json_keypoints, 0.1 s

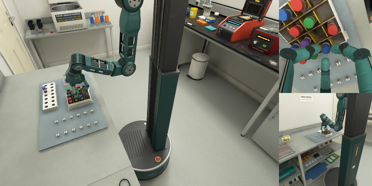R 394 19 87, 0 0 -100, -66 75 0, 24, tips 0 -21 152, 18 10 152, -18 10 152. Base. Camera 238 793 705, -19 -73 -65, -97 25 0
{"arm": {"points": [393.8, 19.7, 207.5, 408.6, 2.8, 87.5, 379.2, 36.1, 87.4], "thumb": [0.0, -20.5, 152.3], "index": [17.9, 10.3, 151.8], "middle": [-17.7, 10.2, 151.9]}, "base": [0.0, 0.0, 0.000]}

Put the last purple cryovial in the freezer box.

{"arm": {"points": [406.7, 11.8, 217.9, 421.6, -5.3, 97.9, 391.8, 28.5, 97.9], "thumb": [0.0, -20.8, 152.8], "index": [18.3, 11.0, 152.7], "middle": [-17.0, 9.9, 151.9]}}
